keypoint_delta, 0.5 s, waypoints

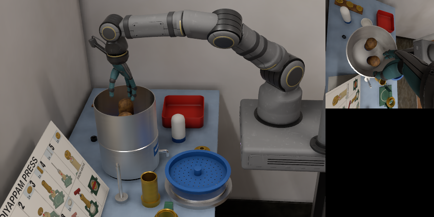R -182 729 1269, -42 84 -34, 66 54 53, 64, tips 13 31 104, 20 107 94, 4 109 100. Base. Camera 1780, -3 53 85, 100 5 0

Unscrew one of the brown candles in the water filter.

R501613499503506501515505510t500500500i500505497m500506498 B500500500
